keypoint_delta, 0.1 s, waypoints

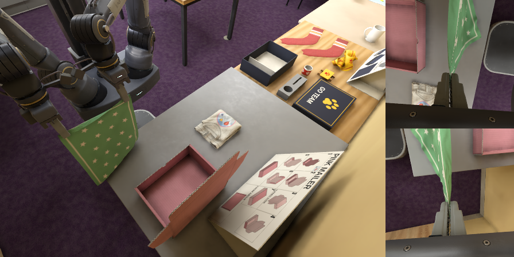R -369 512 318, 13 98 -17, 67 -21 -71, 2. L -218 514 460, 15 98 -14, -67 21 72, 2. Base. Camera 832, 1 83 55, 100 -2 0

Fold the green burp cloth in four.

R485484516503499498497501504 L485484516504498496498500503 B500500500
